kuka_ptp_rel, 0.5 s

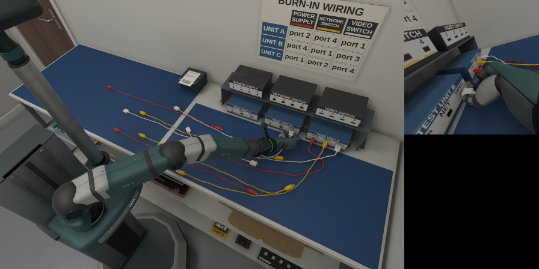R joints -53 80 44 -13 74, 560 719 891, -5 89 -45, 100 5 -1, 6, tips 14 31 124, 16 61 125, 7 45 63. Torso joints 632. Base. Camera 638 -44 1819, -37 50 -78, 86 50 -10

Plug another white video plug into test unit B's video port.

PTP_REL {A1 -0.49, A2 1.45, A3 -2.94, A4 1.62, A5 0.07}
GRIP(0.0)
SET_base({forward 0.0, left 0.0, turn_left -0.05})
